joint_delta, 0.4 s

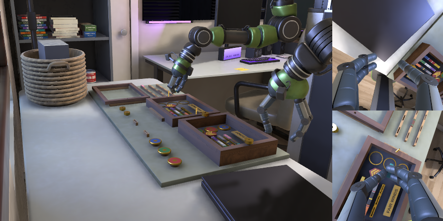R joints 35 -17 109 3 -57 130, 329 -468 844, -18 -43 -88, -97 -5 23, 0, tips 0 -9 145, 12 5 145, -12 11 147. L joints -10 16 82 39 -87 106, 564 66 889, -1 0 -100, 8 -100 0, 47, tips 0 32 145, 12 -32 147, -12 -32 147. Torso joints 713. Base. Camera 1313 333 1196, -72 -61 -33, -66 75 2

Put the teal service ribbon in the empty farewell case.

R335478513460518711500t500502498i500500500m500495498 L500500500500500500501t500500500i500500501m500500501 B500500500
